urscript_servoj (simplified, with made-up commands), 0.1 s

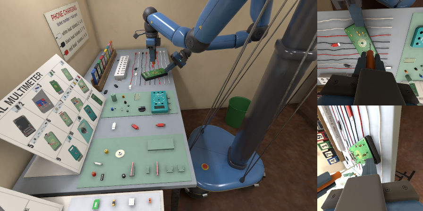R joints -7 -19 100 25 -36 56, 450 -114 31, 68 34 -66, -59 -29 -75, 0. L joints -31 26 79 0 -105 -137, 512 -49 130, 0 0 -100, -19 98 0, 23. Torso joints 757. Base. Camera 153 751 509, 30 -70 -65, -93 -36 -4
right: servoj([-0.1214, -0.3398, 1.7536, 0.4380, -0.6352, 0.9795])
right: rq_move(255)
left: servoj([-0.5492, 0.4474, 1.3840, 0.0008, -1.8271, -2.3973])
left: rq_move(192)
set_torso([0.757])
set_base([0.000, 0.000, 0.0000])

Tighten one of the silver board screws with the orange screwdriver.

right: servoj([-0.1223, -0.3326, 1.7351, 0.4299, -0.6429, 0.9847])
right: rq_move(254)
left: servoj([-0.5481, 0.4507, 1.3766, 0.0008, -1.8239, -2.4005])
left: rq_move(255)
